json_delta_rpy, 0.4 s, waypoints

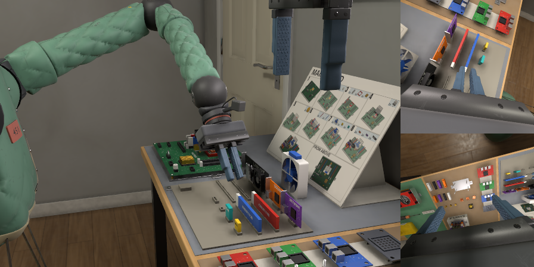R 576 -591 362, 0 0 -100, 0 100 0, 110. L 627 -204 77, 10 -60 -79, -99 -16 0, 13. Base. Camera 324 -1054 435, 25 93 -28, 96 -26 -2

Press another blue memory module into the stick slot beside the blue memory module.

{"right": {"position": {"x": 0.0, "y": 0.4, "z": 0.0}, "rotation": {"roll": 0.0, "pitch": -0.1, "yaw": 0.0}}, "left": {"position": {"x": 4.6, "y": -70.3, "z": -10.9}, "rotation": {"roll": -0.2, "pitch": -0.1, "yaw": -9.3}}, "base": {"forward": 0.1, "left": 0.0, "turn_left": 0.0}}
